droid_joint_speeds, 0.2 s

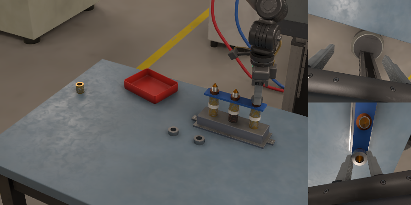R joints 120 2 -125 89 -56 30 70, 549 -59 1002, 0 1 -100, -95 -30 0, 32. L joints 136 36 -100 140 -72 37 -163, 346 215 1118, 0 0 -100, 0 -100 0, 110. Torso joints 715. Base. Camera 1846 272 1851, -74 -39 -55, -46 89 -1

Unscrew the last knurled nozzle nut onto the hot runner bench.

[0.15, -0.08, -0.27, 0.07, 0.35, 0.11, -2.01, 0.76, 0.00, 0.00, 0.00, 0.01, 0.00, 0.00, 0.01, 0.00, 0.000, 0.000, 0.000, 0.00]
